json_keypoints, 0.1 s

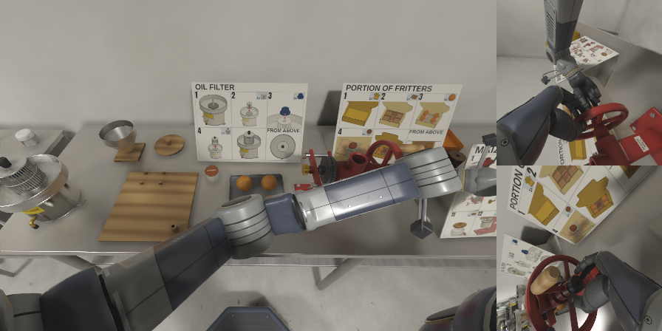R 501 -428 989, 11 99 -10, 69 -15 -71, 38, tips 13 19 124, 24 73 125, 5 72 125, -10 42 59, -22 40 53. L 442 -393 1055, 68 -1 -73, 1 100 0, 12, tips 14 -33 124, 23 -60 125, 5 -61 125, -10 -43 56, -22 -42 51. Base. Head 0 50. Camera 111 -4 1478, 64 0 -77, 0 -100 0
{"right": {"points": [487.8, -546.6, 1001.2, 480.9, -423.6, 1009.9, 521.4, -432.4, 968.6], "thumb": [13.0, 19.1, 123.8], "index": [24.0, 73.1, 125.5], "middle": [5.3, 72.1, 125.0], "ring": [-10.1, 41.6, 58.8], "little": [-21.7, 40.2, 53.0]}, "left": {"points": [360.4, -392.4, 1143.6, 442.0, -377.5, 1055.4, 441.7, -409.5, 1055.5], "thumb": [14.1, -33.1, 123.7], "index": [23.4, -59.8, 125.0], "middle": [5.0, -60.5, 124.6], "ring": [-9.8, -42.9, 56.0], "little": [-21.8, -41.6, 50.9]}, "base": [0.0, 0.0, 0.000], "head": [0.002, 0.871]}

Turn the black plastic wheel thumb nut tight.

{"right": {"points": [485.8, -545.8, 999.1, 478.2, -422.9, 1005.2, 523.9, -431.7, 972.1], "thumb": [14.2, 20.0, 123.9], "index": [24.0, 72.5, 125.4], "middle": [5.2, 72.6, 124.9], "ring": [-10.1, 40.8, 63.2], "little": [-21.5, 40.1, 56.5]}, "left": {"points": [359.3, -392.2, 1144.7, 440.8, -383.3, 1056.5, 440.6, -403.3, 1056.6], "thumb": [17.3, -61.1, 111.7], "index": [20.9, -44.0, 118.3], "middle": [5.5, -47.3, 118.4], "ring": [-10.0, -42.7, 55.9], "little": [-21.1, -40.8, 51.6]}}
